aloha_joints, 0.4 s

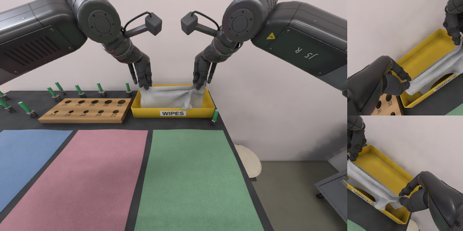R joints 132 30 -82 85 -99 80 -129, 652 -85 127, 1 10 -99, 99 14 3, 4, tips 14 37 124, 22 49 125, 5 64 124, -13 50 122, -27 52 109. L joints 135 31 -87 86 84 -77 51, 652 91 126, 1 -11 -99, -99 13 -3, 2, tips 13 -39 124, 21 -50 126, 4 -63 125, -13 -50 122, -28 -52 109. Torso joints 76. Base. Head 0 20. Camera 272 0 313, 75 0 -66, 0 -100 0
[2.354, 0.544, -1.518, 1.494, 1.469, -1.346, 0.898, 0.03, 0.013, -0.039, 0.124, 0.021, -0.050, 0.126, 0.004, -0.063, 0.125, -0.013, -0.050, 0.122, -0.028, -0.052, 0.109, 2.305, 0.519, -1.438, 1.482, -1.726, 1.399, -2.250, 0.04, 0.014, 0.037, 0.124, 0.022, 0.049, 0.125, 0.005, 0.064, 0.124, -0.013, 0.050, 0.122, -0.027, 0.052, 0.109, 0.076, 0.000, 0.000, 0.000, -0.001, 0.350]

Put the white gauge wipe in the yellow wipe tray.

[2.323, 0.533, -1.526, 1.465, 1.447, -1.318, 0.882, 0.00, 0.016, -0.046, 0.122, 0.021, -0.043, 0.123, 0.004, -0.063, 0.125, -0.013, -0.050, 0.122, -0.028, -0.052, 0.109, 2.276, 0.509, -1.449, 1.453, -1.745, 1.367, -2.268, 0.00, 0.016, 0.045, 0.122, 0.021, 0.042, 0.123, 0.005, 0.064, 0.124, -0.013, 0.050, 0.122, -0.027, 0.052, 0.109, 0.076, 0.000, 0.000, 0.000, -0.001, 0.350]
